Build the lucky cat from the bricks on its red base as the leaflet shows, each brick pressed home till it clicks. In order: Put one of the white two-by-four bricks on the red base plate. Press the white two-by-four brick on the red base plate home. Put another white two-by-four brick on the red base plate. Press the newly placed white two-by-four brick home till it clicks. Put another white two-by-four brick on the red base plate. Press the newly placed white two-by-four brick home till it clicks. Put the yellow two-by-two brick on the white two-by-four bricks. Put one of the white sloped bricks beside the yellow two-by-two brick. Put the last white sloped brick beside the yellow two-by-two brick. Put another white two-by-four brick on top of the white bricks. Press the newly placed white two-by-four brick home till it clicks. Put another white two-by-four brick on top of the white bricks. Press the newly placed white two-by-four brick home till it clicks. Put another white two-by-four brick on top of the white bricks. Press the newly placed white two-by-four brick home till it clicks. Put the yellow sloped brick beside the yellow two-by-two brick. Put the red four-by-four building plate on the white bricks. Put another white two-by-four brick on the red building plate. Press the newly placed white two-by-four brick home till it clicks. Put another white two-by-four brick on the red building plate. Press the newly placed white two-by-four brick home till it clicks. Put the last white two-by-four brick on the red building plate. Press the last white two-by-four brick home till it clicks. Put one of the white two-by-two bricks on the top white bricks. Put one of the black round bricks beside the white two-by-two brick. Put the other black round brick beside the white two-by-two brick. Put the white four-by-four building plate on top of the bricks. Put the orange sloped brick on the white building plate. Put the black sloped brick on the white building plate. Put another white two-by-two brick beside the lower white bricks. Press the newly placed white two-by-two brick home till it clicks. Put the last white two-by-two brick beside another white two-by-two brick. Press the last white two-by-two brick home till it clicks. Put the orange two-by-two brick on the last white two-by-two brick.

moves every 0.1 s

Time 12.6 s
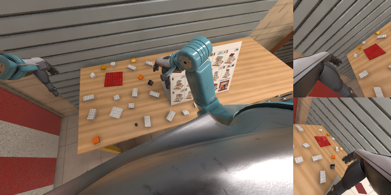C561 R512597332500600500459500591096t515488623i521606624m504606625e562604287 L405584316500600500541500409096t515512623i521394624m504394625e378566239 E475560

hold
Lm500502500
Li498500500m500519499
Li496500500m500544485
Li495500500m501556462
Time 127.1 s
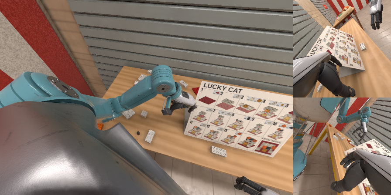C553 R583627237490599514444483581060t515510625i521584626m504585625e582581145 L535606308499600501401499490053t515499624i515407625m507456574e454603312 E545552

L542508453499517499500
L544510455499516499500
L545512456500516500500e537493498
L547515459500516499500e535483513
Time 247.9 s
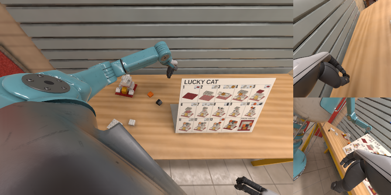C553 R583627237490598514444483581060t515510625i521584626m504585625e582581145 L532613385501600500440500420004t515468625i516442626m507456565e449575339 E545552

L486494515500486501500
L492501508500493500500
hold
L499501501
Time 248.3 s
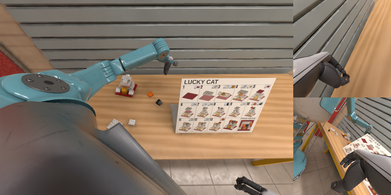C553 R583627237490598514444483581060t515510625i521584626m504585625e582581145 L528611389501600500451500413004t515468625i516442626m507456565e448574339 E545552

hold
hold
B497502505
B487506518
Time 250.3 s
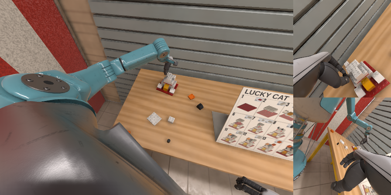C553 R583627237490598514444483581060t515510625i521584626m504585625e582581145 L528612389500600500451500413004t515468625i516442626m507456565e449574339 E545552

L500510500
L500512500
L499511500
L500507500
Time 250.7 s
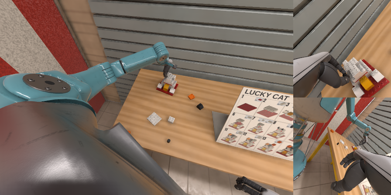C553 R583627237490598514444483581060t515510625i521584626m504585625e582581145 L527616389500600500451500413004t515468625i516442626m507456565e449575338 E545552

hold
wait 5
L501500500
hold
hold
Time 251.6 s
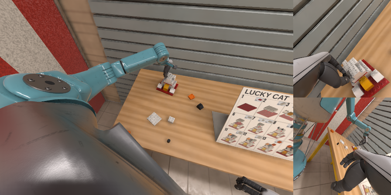C553 R583627237490598514444483581060t515510625i521584626m504585625e582581145 L528616389500600500451500413004t515468625i516442626m507456565e449576338 E545552

hold
L500504501t502490497i502509496m500499499
L501507502i502510496
L501509501t502489497
L500509500t501490497i501510497m500499499
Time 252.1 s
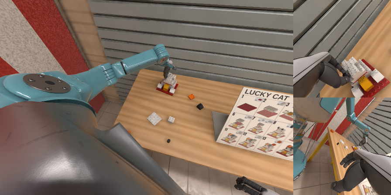C553 R583627237490598514444483581060t515510625i521584626m504585625e582581145 L528619390500600500451500413004t516468624i516442626m507455564e450576338 E545552

L500509500
L501509499
L502507499
L501505499
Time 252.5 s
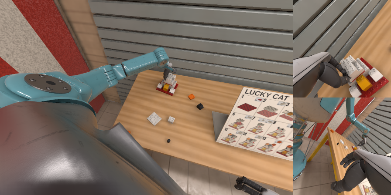C553 R583627237490598514444483581060t515510625i521584626m504585625e582581145 L528622390500600500451500413004t516467624i516442626m507455563e450578337 E545552

L500503499
hold
L501501500
L502501502
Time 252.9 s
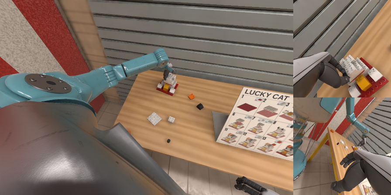C553 R583627237490598514444483581060t515510625i521584626m504585625e582581145 L528623389500600500451500413004t516468624i516442626m507455563e450578337 E545552

L501501501
L500501499
hold
L499500499
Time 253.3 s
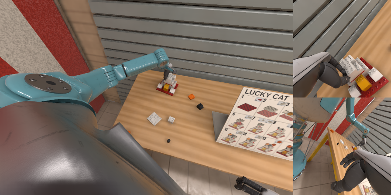C553 R583627237490598514444483581060t515510625i521584626m504585625e582581145 L529623389500600500451500413004t516468624i516442626m507455563e450578337 E545552

hold
hold
hold
L500501500t501486496i503515495
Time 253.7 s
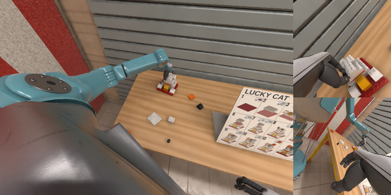C553 R583627237490598514444483581060t515510625i521584626m504585625e582581145 L528623389500600500451500413004t516468624i516442626m507455563e450578337 E545552

L500503500t501483494i503518493
L500504500t501482494
L500505500
L499506500
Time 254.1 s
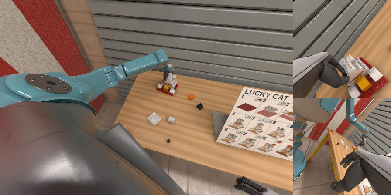C553 R583627237490598514444483581060t515510625i521584626m504585625e582581145 L529624389500600500451500413004t516467624i516443626m507455563e450579337 E545552

L499505499
hold
hold
L499503500
L500502500
hold
L500502500
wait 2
Lt501491498i502509497
L500501500t500499500i500501500
Lt500501500i500499500
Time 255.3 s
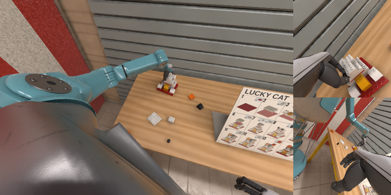C553 R583627237490598514444483581060t515510625i521584626m504585625e582581145 L529624389500600500451500413006t515469625i516441626m507455563e450579337 E545552

Lt500501500i500498500
Lt500502500i500498500
Lt500503500i499497500
Lt500504500i499495500
Lt500502500
Lt500499500i499495500
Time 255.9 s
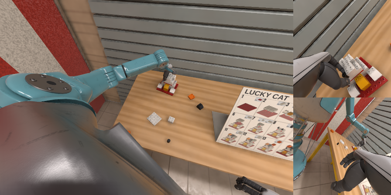C553 R583627237490598514444483581060t515510625i521584626m504585625e582581145 L529624389500600500451500413011t515473625i515438626m507455563e450579337 E545552

Li499496500
hold
L500500501
L500499500
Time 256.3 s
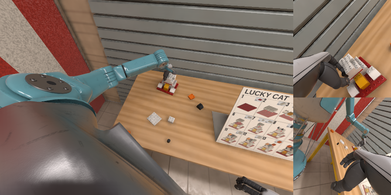C553 R583627237490598514444483581060t515510625i521584626m504585625e582581145 L529624389500600500451500413011t515471625i515435626m507455563e450579337 E545552

L499498499
L499494499
L500488500i500501500
L500485500i500502500
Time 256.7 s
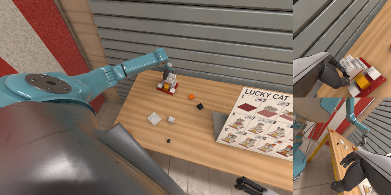C553 R583627237490598514444483581060t515510625i521584626m504585625e582581145 L528622389500600500451500413011t515471625i515434626m507455563e450578337 E545552

L500485500i500501500m500500502
L500489500m500502504
Lm500502508
Lm500501504
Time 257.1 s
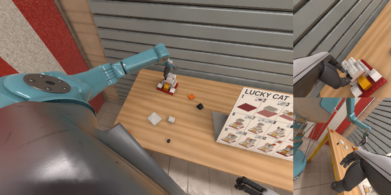C553 R583627237490598514444483581060t515510625i521584626m504585625e582581145 L528617389500600500451500413010t515471625i515435626m507456567e450576338 E545552

hold
Lm499500502
L500498495500501500500t500505500i500496500
L499495487500503500500
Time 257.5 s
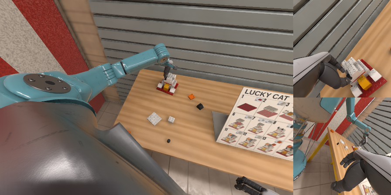C553 R583627237490598514444483581060t515510625i521584626m504585625e582581145 L528617388500600500450500413011t515471625i515434626m506457570e449576338 E545552

L499495473500508500500m500500502
L499498457500517500500m500500502
L498501445500526500500m500500502e470498497
L497504438499531500500m500500502e469495497
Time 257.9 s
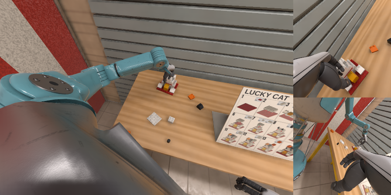C553 R583627237490598514444483581060t515510625i521584626m504585625e582581145 L528616372500600501432501427017t515475625i515431626m506457573e440577337 E545552

L497506435499534500500
L497507435499536500500
L497508434499536500500
L498509434499536500500
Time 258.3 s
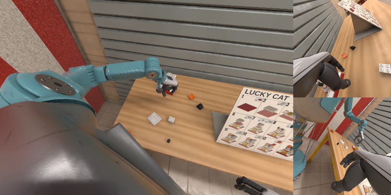C553 R583627237490598514444483581060t515510625i521584626m504585625e582581145 L526619344500600501405500469017t515476625i515430626m506457574e430575335 E545552

L498510435499537500500
L498511435499537500500
L498511435499536500500
L498512435499534500500
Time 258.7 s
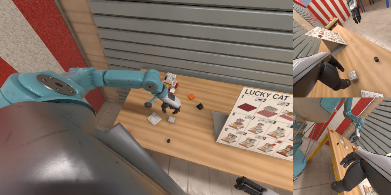C553 R583627237490598514444483581060t515510625i521584626m504585625e582581145 L525623317500600501402500522017t515476625i515430626m506457574e431577334 E545552

L497513439499531500500
L498514444499527500500
L499513456500519500500
L499512471500509500500
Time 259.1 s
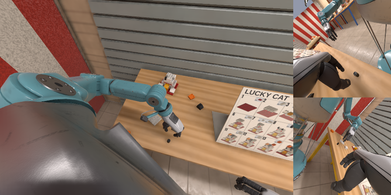C553 R583627237490598514444483581060t515510625i521584626m504585625e582581145 L524629294500600500418500557017t515476625i515430626m506457574e437583332 E545552

L499509485499503501500
L500505494
L500501499500500500500
hold
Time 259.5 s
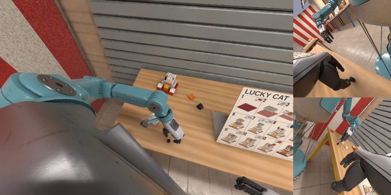C553 R583627237490598514444483581060t515510625i521584626m504585625e582581145 L523631289500600500420500559017t515476625i515430626m506457574e439585330 E545552

L500500501
hold
L500501501
L499507501
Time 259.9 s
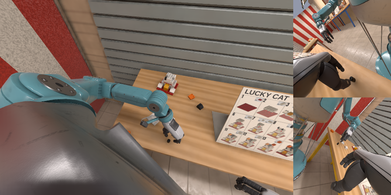C553 R583627237490598514444483581060t515510625i521584626m504585625e582581145 L524631290500600500419500559017t515476625i515430626m506457574e438585330 E545552

L498513501
L499518501
L500520501
L500517500
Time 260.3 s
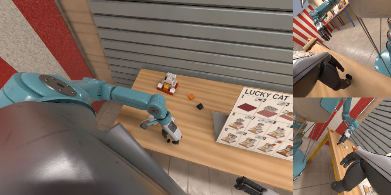C553 R583627237490598514444483581060t515510625i521584626m504585625e582581145 L523638290500600500419500559017t515476625i515430626m506457574e437587329 E545552

L500513500
L500508500
hold
hold
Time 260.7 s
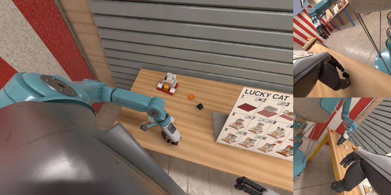C553 R583627237490598514444483581060t515510625i521584626m504585625e582581145 L523642290500600500419500559017t515476625i515430626m506457574e437588328 E545552

hold
Lt500494500i500507500
hold
Li501507500
Lt500495500i501508500
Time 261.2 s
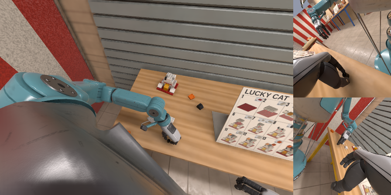C553 R583627237490598514444483581060t515510625i521584626m504585625e582581145 L523642290500600500419500559008t515470625i516437626m506457574e437588328 E545552

Lt500496500i501507500
Lt500496500i501507500
Lt500498499i500504498
Lt500494498i501507497m500500499
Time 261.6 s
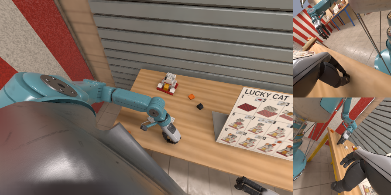C553 R583627237490598514444483581060t515510625i521584626m504585625e582581145 L523642290500600500419500559005t515469625i516442626m506457574e437588328 E545552

Lt500492498i501508497m500500497
hold
L500495501t501492498m500500497
L500486504t501493498m500500497
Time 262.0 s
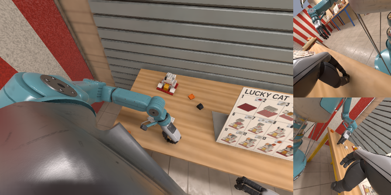C553 R583627237490598514444483581060t515510625i521584626m504585625e582581145 L523640291500600500419500559004t515468625i516442626m506457571e437588328 E545552

L503479516500495500500
L506478533500487500500m500500497
L508478549500478500500
L509479557500471500500m500500497
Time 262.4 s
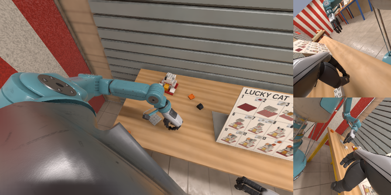C553 R583627237490598514444483581060t515510625i521584626m504585625e582581145 L526631306500600500408500539004t515468624i516442626m506456568e435583332 E545552

L510481561500466500500
L511483562500464500500
L511483562500463500500m500499498
L510483563501463500500
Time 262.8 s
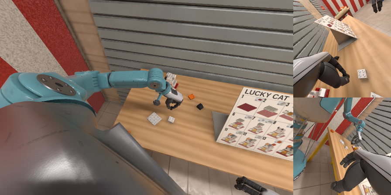C553 R583627237490598514444483581060t515510625i521584626m504585625e582581145 L530623333500600499401500487004t515468624i516442626m506456565e434580333 E545552

L510484563501463500500
L511486563501462500500
L511487563501462500500
L511487563501463500500e533498506
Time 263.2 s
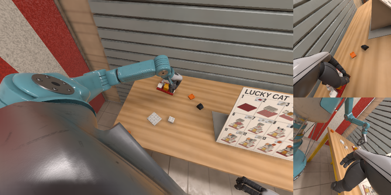C553 R583627237490598514444483581060t515510625i521584626m504585625e582581145 L535617359500600499423499437004t515468624i516442626m506455565e443581335 E545552

L511489560501467500500
L510492556501472500500
L508498543501480500500
L505505527501489500500
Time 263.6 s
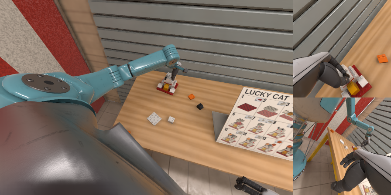C553 R583627237490598514444483581060t515510625i521584626m504585625e582581145 L539615380501600499450499413004t515468624i516442626m506455565e456578337 E545552

L503508513
hold
hold
hold
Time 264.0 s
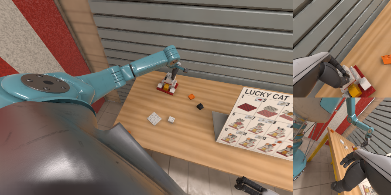C553 R583627237490598514444483581060t515510625i521584626m504585625e582581145 L539616382501600499451500413004t515468624i516442626m506455565e459578336 E545552

hold
L501504504t501491497i501509497
L502507507t501490497m500500499
L502509506i502510497
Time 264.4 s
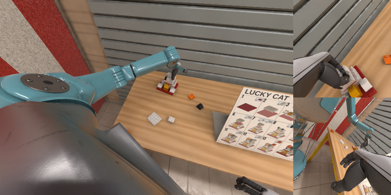C553 R583627237490598514444483581060t515510625i521584626m504585625e582581145 L540618384501600499451500413004t515468624i516442626m506455564e460579336 E545552

L501510502m500500498
L499510500
L498509501
L498508501
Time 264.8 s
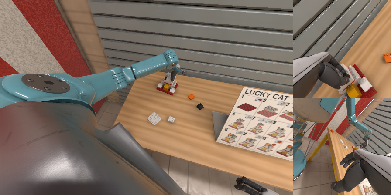C553 R583627237490598514444483581060t515510625i521584626m504585625e582581145 L539622385501600500451500413004t515468624i517442626m506455563e460580335 E545552

L499506501
L500503501
L500501501
L500501500
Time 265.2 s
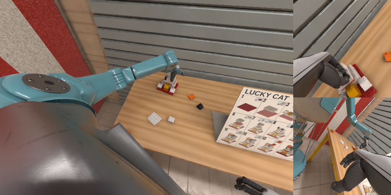C553 R583627237490598514444483581060t515510625i521584626m504585625e582581145 L539623385501600500451500413004t515468624i517442626m506455563e460580335 E545552

L499501498
L499501499
L500501501
L501500501
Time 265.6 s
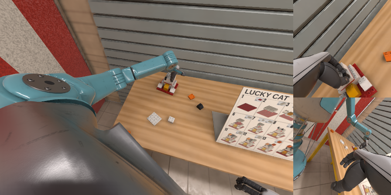C553 R583627237490598514444483581060t515510625i521584626m504585625e582581145 L539623385501600500451500413004t515468624i517442626m506455563e459580335 E545552

hold
Lt502491498
hold
hold
L500502500t503485496i502514495
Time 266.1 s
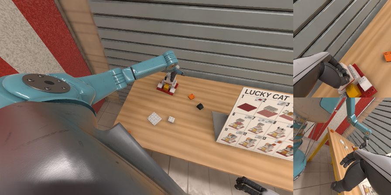C553 R583627237490598514444483581060t515510625i521584626m504585625e582581145 L539623385501600500451500413004t515468624i517442626m506455563e460580335 E545552

L500503500t503482494i502517493
L500504500t503481494
L500505500i503518493
L499506500t503482494i503517494
